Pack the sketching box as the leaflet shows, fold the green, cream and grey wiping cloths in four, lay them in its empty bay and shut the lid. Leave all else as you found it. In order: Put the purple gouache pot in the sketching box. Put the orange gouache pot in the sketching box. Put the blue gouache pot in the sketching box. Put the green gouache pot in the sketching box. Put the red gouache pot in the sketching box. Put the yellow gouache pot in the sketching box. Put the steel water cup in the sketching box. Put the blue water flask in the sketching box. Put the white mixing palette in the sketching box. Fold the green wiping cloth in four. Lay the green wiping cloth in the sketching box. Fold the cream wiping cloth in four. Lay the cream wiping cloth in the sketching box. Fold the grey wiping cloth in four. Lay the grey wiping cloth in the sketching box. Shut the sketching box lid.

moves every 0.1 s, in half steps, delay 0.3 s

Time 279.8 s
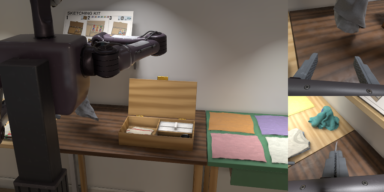C521 R405617656449564557566487574002e510567588 L376670628551551569581500441071e352631505

hold
hold
hold
hold
hold
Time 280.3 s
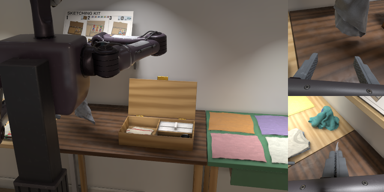C521 R405617656449564557566487574002e510567588 L376670628551551569581500441071e352631505

hold
hold
hold
hold
hold
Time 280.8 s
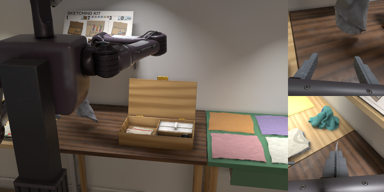C521 R405617656449564557566487574002e510567588 L376670628551551569581500441071e352631505

hold
hold
hold
hold
hold
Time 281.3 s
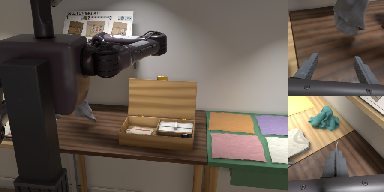C521 R405617656449564557566487574002e510567588 L376670628551551569581500441071e352631505

hold
hold
hold
hold
hold
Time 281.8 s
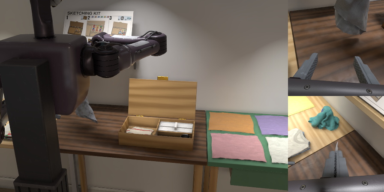C521 R405617656449564557566487574002e510567588 L376670628551551569581500441071e352631505

hold
hold
hold
hold
hold
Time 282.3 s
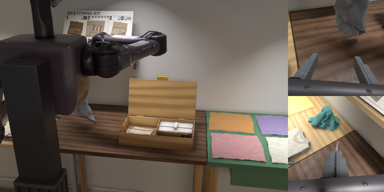C521 R405617656449564557566487574002e510567588 L376670628551551569581500441071e352631505

hold
hold
hold
hold
hold
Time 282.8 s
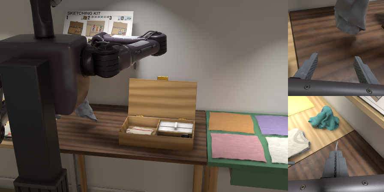C521 R405617656449564557566487574002e510567588 L376670628551551569581500441071e352631505

hold
hold
hold
hold
hold
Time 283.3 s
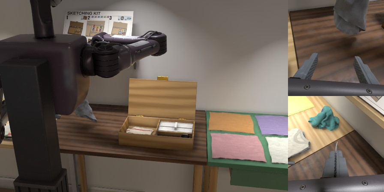C521 R405617656449564557566487574002e510567588 L376670628551551569581500441071e352631505

hold
hold
hold
hold
hold
